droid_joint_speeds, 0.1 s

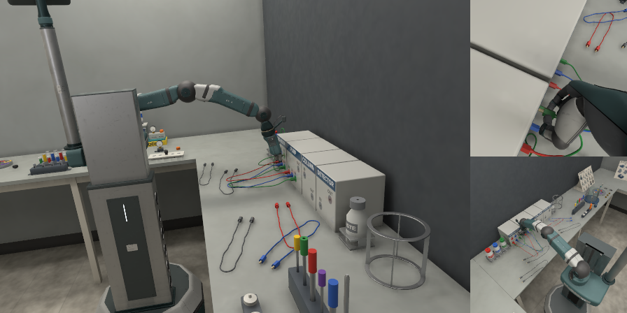R joints 99 71 46 50 96, -27 -732 96, 55 -34 -76, -79 8 -61, 1, tips 16 35 105, 19 57 107, 7 45 63. Torso joints 690. Base. Camera -1487 -340 588, 95 -11 -30, -14 -99 -8

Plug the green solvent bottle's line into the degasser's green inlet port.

[0.02, -0.29, 0.55, -0.28, -0.01, 1.00, 0.000, 0.000, 0.000, 0.000, 0.000, 0.000, 0.000, 0.000, 0.000, 0.000, 0.000, 0.000, 0.00]
